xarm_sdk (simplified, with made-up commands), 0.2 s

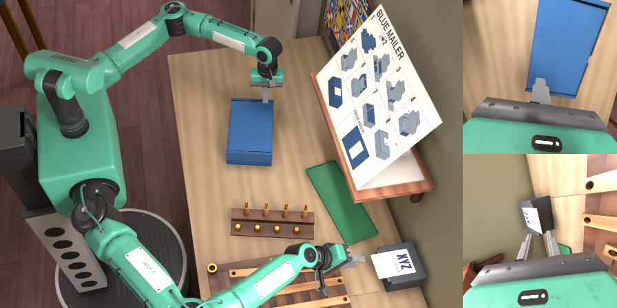R 767 -471 973, 85 -6 -52, -51 6 -86, 28. L 671 171 1002, -4 -13 -99, -96 29 0, 0. Base. Camera 291 -955 2373, 12 55 -82, 97 -23 -1
right.set_servo_cartesian([767.0, -470.9, 972.9, -121.1, 0.9, -94.6])
right.set_gripper_position(219)
left.set_servo_cartesian([671.4, 171.1, 1001.9, 179.9, -8.1, -107.0])
left.set_gripper_position(0)
base.move(0.0, 0.0, 0.0)

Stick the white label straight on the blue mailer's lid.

right.set_servo_cartesian([769.9, -477.5, 969.8, -120.1, 0.5, -93.6])
left.set_servo_cartesian([671.8, 170.9, 1002.3, 180.0, -8.0, -107.0])
left.set_gripper_position(1)
